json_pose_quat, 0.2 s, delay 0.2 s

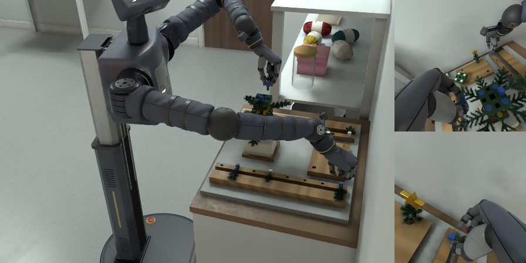R 749 -154 91, 1 14 -99, 99 -15 -1, 16, tips 15 25 124, 15 69 125, 7 44 74, -10 40 66, -22 39 59. L 485 111 284, -3 -25 -97, -99 13 0, 1, tips 15 -36 124, 16 -59 125, 6 -45 63, -10 -41 57, -22 -41 51. Base. Camera 559 -1404 1100, -19 81 -56, 98 19 -5
{"right": {"position": [0.749, -0.154, 0.091], "rotation": [0.048, -0.757, -0.650, -0.050], "gripper": 0.016, "thumb": [0.015, 0.025, 0.124], "index": [0.015, 0.069, 0.125], "middle": [0.007, 0.044, 0.074], "ring": [-0.010, 0.040, 0.066], "little": [-0.022, 0.039, 0.059]}, "left": {"position": [0.485, 0.111, 0.284], "rotation": [0.095, 0.653, -0.747, 0.084], "gripper": 0.001, "thumb": [0.015, -0.036, 0.124], "index": [0.016, -0.059, 0.125], "middle": [0.006, -0.045, 0.063], "ring": [-0.010, -0.041, 0.057], "little": [-0.022, -0.041, 0.051]}, "base": [0.000, 0.000, 0.000]}

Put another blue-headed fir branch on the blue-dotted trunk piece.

{"right": {"position": [0.754, -0.154, 0.078], "rotation": [0.045, -0.756, -0.650, -0.053], "index": [0.015, 0.068, 0.125], "middle": [0.007, 0.044, 0.075], "little": [-0.021, 0.039, 0.059]}, "left": {"position": [0.476, 0.070, 0.297], "rotation": [0.095, 0.654, -0.745, 0.084], "gripper": 0.000, "thumb": [0.016, -0.047, 0.121], "index": [0.018, -0.050, 0.122], "little": [-0.022, -0.042, 0.051]}, "base": [0.000, 0.000, 0.001]}
